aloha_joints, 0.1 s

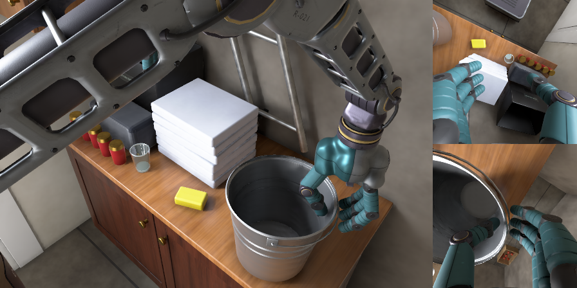R joints 9 53 -15 75 -10 47 52, 781 -434 234, 0 -1 -100, 45 -89 1, 25, tips 0 -28 232, 37 26 234, 0 26 234, -37 26 234. L joints 7 30 15 99 -33 58 -41, 676 200 445, -1 0 -100, -40 92 0, 118, tips 0 75 232, 37 -72 235, 0 -72 235, -37 -72 235. Torso joints 223. Camera 171 -587 934, 56 50 -66, 66 -75 0
[0.122, 0.526, 0.267, 1.736, -0.570, 1.020, -0.707, 0.58, 0.000, 0.075, 0.232, 0.037, -0.072, 0.235, 0.000, -0.072, 0.235, -0.037, -0.072, 0.235, 0.155, 0.917, -0.261, 1.312, -0.182, 0.821, 0.913, 0.13, 0.000, -0.028, 0.232, 0.037, 0.026, 0.234, 0.000, 0.026, 0.234, -0.037, 0.026, 0.234, 0.223]

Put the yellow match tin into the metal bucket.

[0.093, 0.544, 0.253, 1.806, -0.599, 0.946, -0.639, 0.59, 0.000, 0.075, 0.232, 0.037, -0.072, 0.235, 0.000, -0.072, 0.235, -0.037, -0.072, 0.235, 0.158, 0.919, -0.260, 1.302, -0.181, 0.827, 0.909, 0.27, 0.000, -0.045, 0.232, 0.037, 0.042, 0.234, 0.000, 0.042, 0.234, -0.037, 0.042, 0.234, 0.223]
